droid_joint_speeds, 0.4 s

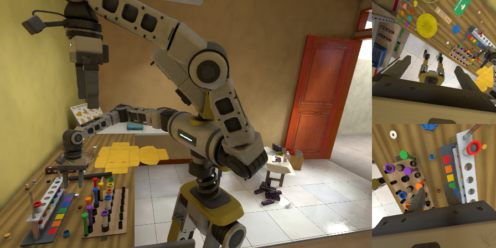R joints 83 67 -95 98 91 -71 -36, 453 -328 171, 8 14 -99, 91 -41 2, 46. L joints 150 -1 -137 44 -21 111 -149, 440 78 611, 0 0 -100, 0 -100 0, 110. Torso joints 462. Base. Camera 517 573 693, -55 -79 -27, -83 56 7

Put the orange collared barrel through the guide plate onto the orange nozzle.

[-0.08, 0.59, -0.03, 0.91, -0.33, -0.19, 0.38, 0.58, 0.00, 0.00, 0.00, 0.00, 0.00, 0.00, 0.00, 0.00, 0.000, 0.000, 0.000, 0.000]
